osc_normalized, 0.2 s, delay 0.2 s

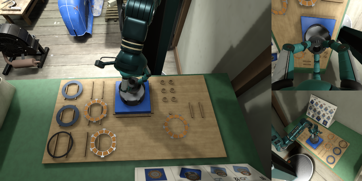R 379 6 983, 0 1 -100, -99 16 0, 39, tips 0 -28 152, 24 14 151, -24 14 151. Base. Camera 645 93 1450, -45 -12 -89, -24 97 -1

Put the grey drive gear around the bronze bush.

[0.000, 0.000, 0.000, -0.008, 0.000, 0.002, 0.67, 0.000, 0.000, 0.000, 0.000, 0.000, 0.000, 0.000, 0.000, 0.000, 0.000, 0.000, 0.000]
